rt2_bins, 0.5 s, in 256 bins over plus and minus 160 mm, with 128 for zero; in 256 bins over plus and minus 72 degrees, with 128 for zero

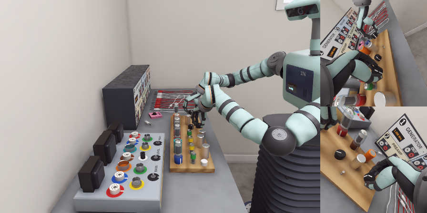R 544 -185 74, 0 1 -100, 100 5 0, 23, tips 13 19 104, 18 56 105, 3 55 105. L 523 -6 78, 0 -1 -100, -50 87 0, 22, tips 13 -22 104, 18 -57 105, 3 -56 105. Base. Camera 657 867 494, 5 -94 -35, -100 -4 -3

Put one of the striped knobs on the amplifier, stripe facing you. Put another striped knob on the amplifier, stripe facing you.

0 110 161 166 128 127 161 230 129 130 127 127 126 128 128 127 128 120 185 160 128 128 160 234 128 126 128 127 130 128 128 129 128 128 128 128
